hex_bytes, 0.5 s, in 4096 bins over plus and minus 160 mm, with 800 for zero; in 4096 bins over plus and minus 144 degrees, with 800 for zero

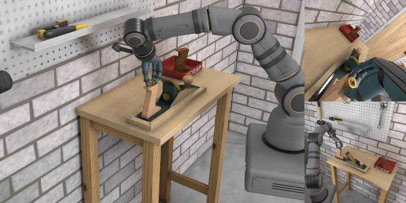R 11 528 1230, 0 100 -1, 58 1 81, 24, tips 13 22 104, 20 59 105, 5 58 105. Base. Camera 669, 1 44 90, 100 -3 0

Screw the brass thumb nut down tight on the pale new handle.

7FD8087EE7FD7FB4889EC7FE7E37FF80080F80080080F800800800800
